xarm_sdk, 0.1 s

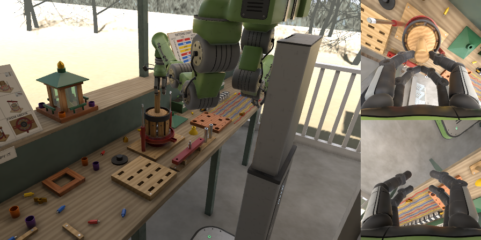R 112 -579 209, 0 0 -100, 57 82 0, 36, tips 19 -26 146, 18 26 146, -18 25 146, -18 -25 146. L 514 -123 320, 0 0 -100, 50 -87 0, 23, tips 18 21 146, 18 -18 146, -18 -4 145, -18 5 145. Base. Camera -243 886 785, 47 -76 -44, -84 -55 5
right.set_servo_cartesian([112.4, -579.3, 208.7, 179.8, -0.2, 145.2])
right.set_gripper_position(246)
right.move_thumb(18.6, -26.3, 146.2)
right.move_index(18.4, 26.2, 146.4)
right.move_middle(-18.4, 25.4, 146.3)
right.move_ring(-18.4, -25.4, 146.4)
left.set_servo_cartesian([514.5, -122.8, 319.9, -179.9, 0.3, 29.9])
left.set_gripper_position(154)
left.move_thumb(18.3, 20.9, 145.9)
left.move_index(18.4, -17.9, 146.2)
left.move_middle(-18.4, -4.1, 145.4)
left.move_ring(-18.4, 5.2, 145.2)
base.move(0.0, 0.0, 0.0)

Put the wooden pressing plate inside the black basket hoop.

right.set_servo_cartesian([112.4, -579.1, 208.8, 179.9, -0.1, 145.2])
right.set_gripper_position(248)
right.move_thumb(18.6, -26.5, 146.2)
right.move_index(18.4, 25.6, 146.5)
right.move_middle(-18.4, 25.7, 146.4)
right.move_ring(-18.4, -25.8, 146.4)
left.set_servo_cartesian([514.7, -123.4, 304.1, -179.9, 0.2, 29.9])
left.set_gripper_position(56)
left.move_thumb(18.3, -6.6, 133.1)
left.move_index(18.4, 19.8, 123.8)
left.move_middle(-18.4, 30.8, 120.5)
left.move_ring(-18.4, -29.6, 121.3)
base.move(0.1, 0.0, 0.0)
